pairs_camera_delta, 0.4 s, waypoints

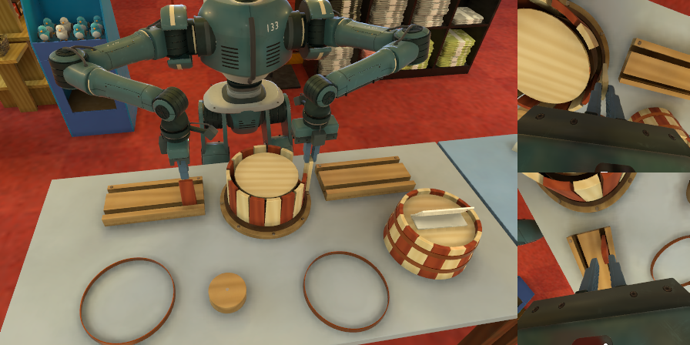R -195 -4 959, 0 71 70, 16 69 -70, 19. L 140 -42 998, -1 71 70, 98 -13 15, 10. Base. Camera 830, 1 -71 -70

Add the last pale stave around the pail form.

R: position x=-1 y=+2 z=+0 rotation rx=+0.1 ry=+0.0 rz=+0.3 | L: position x=-2 y=+2 z=+1 rotation rx=+0.1 ry=+0.1 rz=+0.0 grip=-10 | base forward=+0 left=+0 turn_left=+0.0
